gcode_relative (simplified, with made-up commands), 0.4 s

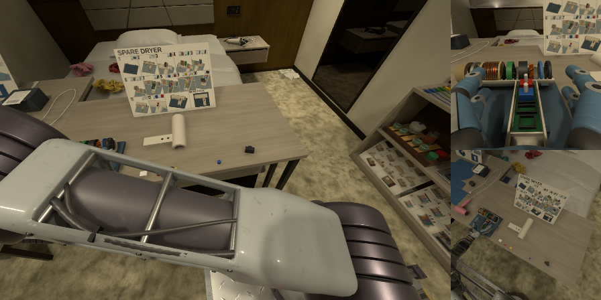R 740 591 78, 99 -2 -16, -2 -100 0, 119, tips 19 -68 147, 18 67 147, -18 67 146, -18 -67 146. Base. Camera 292 175 559, 62 -12 -78, -20 -98 0

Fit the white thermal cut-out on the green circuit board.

G91 G1 X-0.1 Y-0.5 Z5.0 A0.0 B0.0 C0.0 S126.1
M100 (thumb) 0.0 -0.6 0.1
M100 (index) 0.0 2.4 0.1
M100 (middle) 0.0 2.2 -0.1
M100 (ring) 0.0 -1.7 0.0
